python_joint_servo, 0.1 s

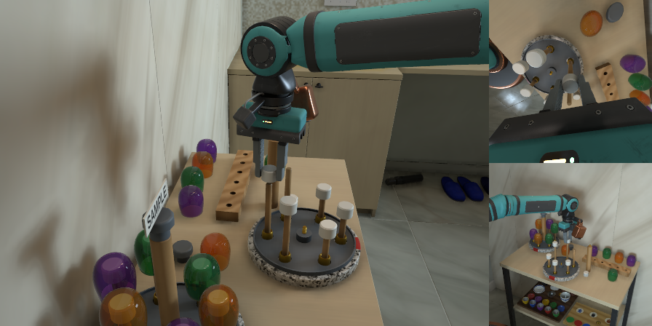R joints 27 1 99 0 79 81, 602 -276 951, 0 0 -100, 95 -31 0, 29. Camera 620 371 1316, 4 -88 -47, -100 -4 0
arm.servo_j([0.472, 0.022, 1.734, 0.001, 1.385, 1.415])
arm.gripper.move(0.029)

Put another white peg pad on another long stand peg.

arm.servo_j([0.472, 0.023, 1.754, 0.001, 1.364, 1.414])
arm.gripper.move(0.023)
